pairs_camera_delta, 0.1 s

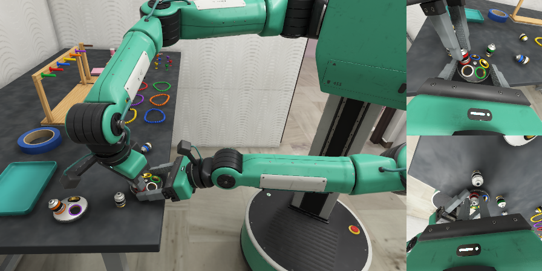R -159 110 584, 12 63 77, -85 -34 40, 21. L -137 119 627, -92 22 33, 17 -55 82, 79. Camera 471, 4 -83 -56

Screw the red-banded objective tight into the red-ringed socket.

R: position x=+1 y=-1 z=+0 rotation rx=+3.0 ry=+17.7 rz=+21.5 grip=-4 | L: position x=+0 y=+0 z=+0 rotation rx=+0.1 ry=-0.2 rz=+0.0 grip=-10
